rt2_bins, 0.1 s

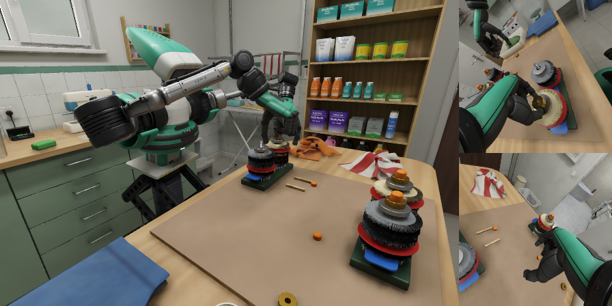R 570 -132 229, -2 8 -100, 97 26 0, 41, tips 15 8 125, 15 85 126, 7 43 74, -10 41 66, -21 39 60. L 485 121 172, 0 0 -100, -15 99 0, 16, tips 14 -26 124, 14 -69 126, 6 -45 63, -10 -42 56, -22 -42 51. Base. Camera 734 -709 413, -46 82 -35, 88 48 -3

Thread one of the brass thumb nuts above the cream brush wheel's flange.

0 128 128 128 128 128 128 145 128 128 128 128 128 128 128 128 128 128 128 128 128 128 128 128 128 128 128 128 86 253 128 128 128 128 128 128 128 128 128 128 128 128 128 128 128 128 128 128
